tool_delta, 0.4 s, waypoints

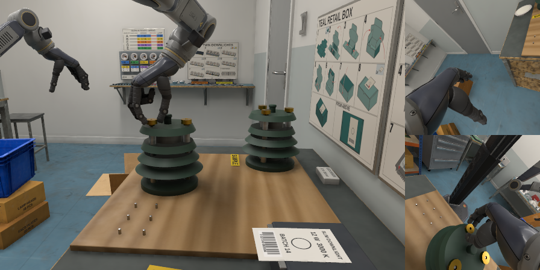R -117 132 683, 0 100 -1, -96 0 -27, 21, tips 14 27 124, 24 64 125, 6 63 125, -10 41 66, -21 39 60. L -457 98 1051, 0 100 0, -70 0 -72, 96, tips 15 12 123, 21 -106 124, 4 -106 125, -13 -107 122, -28 -104 102. Base. Camera 321, 0 25 97, 100 0 0

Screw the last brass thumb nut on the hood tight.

R502500500500500596482t502513496i499492498m500495498r500500495l501500497 L501500499500500500500 B500500500
